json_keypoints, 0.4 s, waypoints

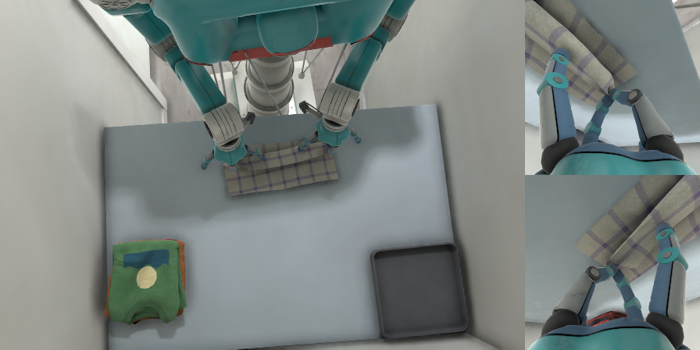R 294 -147 842, 24 0 -97, 97 0 24, 0, tips 0 0 122, 76 0 122, 0 7 123, -76 0 122. L 288 108 843, 24 0 -97, -97 1 -24, 0, tips 0 3 122, 75 0 122, 0 -5 122, -76 0 122. Base. Camera 482 -100 1932, -13 2 -99, 16 99 0
{"right": {"points": [265.0, -146.4, 958.1, 283.9, -146.9, 839.2, 303.3, -146.8, 844.0], "thumb": [0.0, -0.4, 122.1], "index": [75.6, 0.0, 121.9], "middle": [0.0, 7.0, 123.4], "ring": [-75.9, 0.0, 121.9]}, "left": {"points": [259.6, 108.3, 959.2, 278.7, 108.6, 840.3, 298.1, 108.3, 845.1], "thumb": [0.0, 3.2, 122.0], "index": [75.4, 0.0, 122.0], "middle": [0.0, -4.8, 121.9], "ring": [-75.6, 0.0, 121.6]}, "base": [0.0, 0.0, 0.000]}

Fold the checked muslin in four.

{"right": {"points": [263.8, -146.4, 944.5, 276.4, -146.5, 824.7, 296.0, -146.4, 828.5], "thumb": [0.0, 30.2, 92.1], "index": [75.8, 0.0, 121.9], "middle": [0.0, -34.8, 75.2], "ring": [-76.4, 0.0, 121.7]}, "left": {"points": [258.8, 108.9, 946.0, 271.2, 108.8, 826.2, 290.8, 108.5, 829.9], "thumb": [0.0, -27.4, 93.1], "index": [75.3, 0.0, 121.4], "middle": [0.0, 34.6, 76.4], "ring": [-75.1, 0.0, 122.1]}}
